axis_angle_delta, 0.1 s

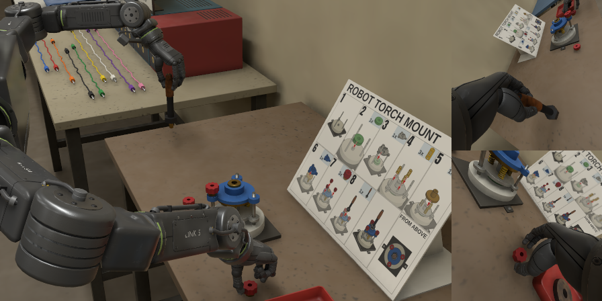R 495 -271 29, 0 0 -100, 86 50 0, 39, tips 12 14 104, 20 65 105, 5 65 106, -8 34 55, -18 33 50. L 463 360 190, 0 0 -100, -76 65 0, 15, tips 14 -24 104, 18 -53 106, 4 -50 105, -10 -45 102, -23 -46 92. Base. Camera 260 -1041 715, 22 86 -46, 97 -25 -2

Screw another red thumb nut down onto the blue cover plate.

right position: -0.1 0.0 -0.9; gripper: 3.1; thumb: 0.0 0.4 0.0; index: 0.0 -0.5 0.0; middle: 0.0 -0.5 0.0; ring: 0.0 0.0 0.0; little: 0.0 0.0 0.0
left position: 0.0 0.0 0.1; gripper: 0.0; thumb: 0.1 -1.4 -0.4; index: -0.1 1.4 -0.5; middle: 0.0 0.1 -0.1; ring: 0.0 0.0 0.0; little: 0.0 0.0 0.0
base: 0.0 0.0 0.0
